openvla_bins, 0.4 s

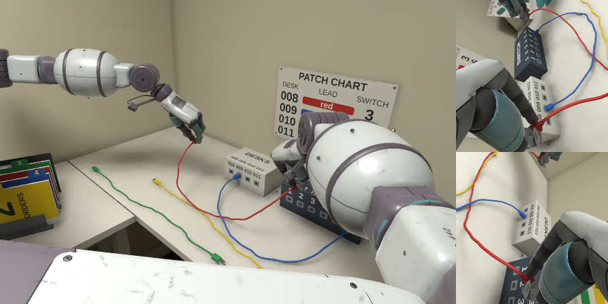R 181 81 811, 33 70 63, -53 -42 74, 1, tips 20 42 153, 24 72 155, 9 56 78. L -113 -49 1042, 23 66 71, -88 -17 44, 1, tips 20 -43 153, 24 -73 155, 9 -56 79. Base. Camera 611, 1 -90 -44

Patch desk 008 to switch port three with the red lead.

150 149 154 129 87 109 0 128 128 128 128 128 128 128 128 128 176 163 140 128 171 147 1 128 126 127 128 130 126 128 128 128 128 128 128
